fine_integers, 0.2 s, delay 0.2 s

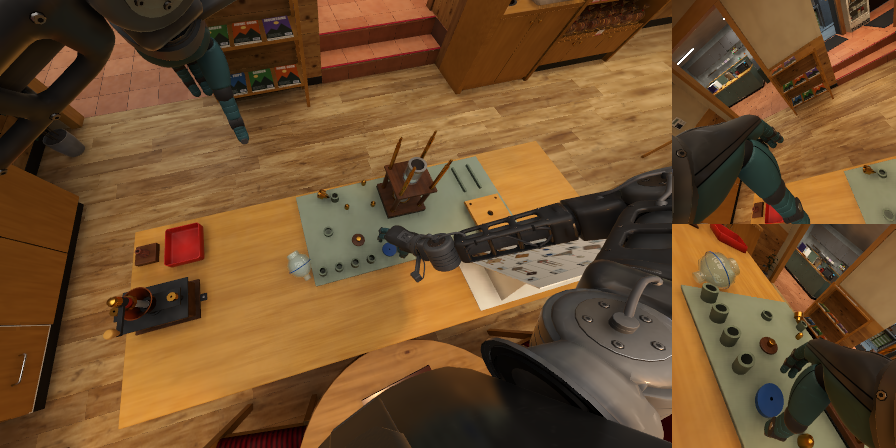R 306 -310 61, 2 -8 -100, 97 24 0, 70, tips 15 4 124, 24 89 125, 7 90 125, -10 40 66. L 531 -39 564, 0 0 -100, -100 0 0, 96, tips 15 12 123, 21 -106 124, 4 -106 125, -13 -107 122. Head -31 67. Camera 210 -30 796, 33 -20 -92, -52 -86 0
30561,-31023,6111,19012,24191,-838,7009,1452,437,12436,2396,8922,12520,676,8970,12492,-978,4035,6610,53116,-3869,56364,22224,-22203,-4,9600,1510,1198,12309,2107,-10569,12422,399,-10623,12529,-1252,-10687,12156,-5415,11713

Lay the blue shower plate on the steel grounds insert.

30628,-31169,4436,19057,24170,-850,6024,1552,1237,12436,2296,8422,12520,576,8570,12492,-978,4035,6410,53120,-3885,56368,22222,-22205,-4,9600,1510,1198,12309,2107,-10569,12422,399,-10623,12529,-1252,-10686,12156,-5415,11713
